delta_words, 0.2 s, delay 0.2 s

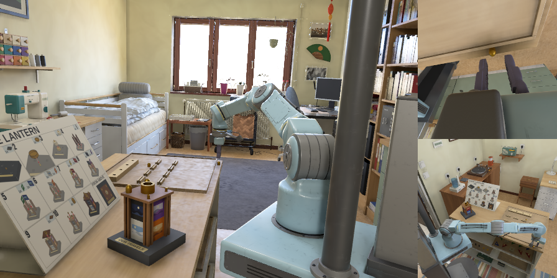R 59 366 1477, 0 100 0, 11 0 99, 28. Base. Camera 413, 1 19 98, 100 -4 0

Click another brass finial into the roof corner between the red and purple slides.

R right 1 down 26 tipaway 0 B500500500
